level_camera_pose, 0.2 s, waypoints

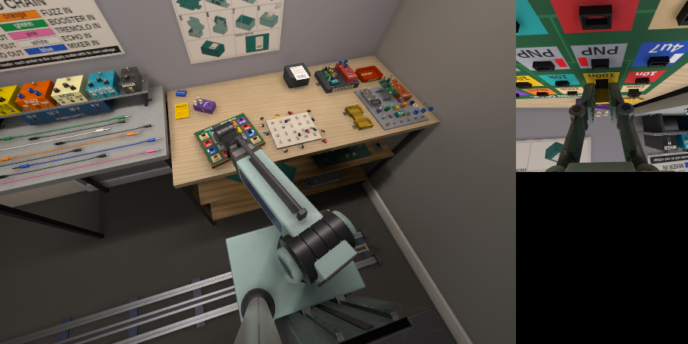R -198 734 609, -33 76 56, -86 0 -50, 16. Base. Camera 790, 0 87 49, 100 0 0
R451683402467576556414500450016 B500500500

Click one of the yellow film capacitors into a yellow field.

R450688403468577555414501449000
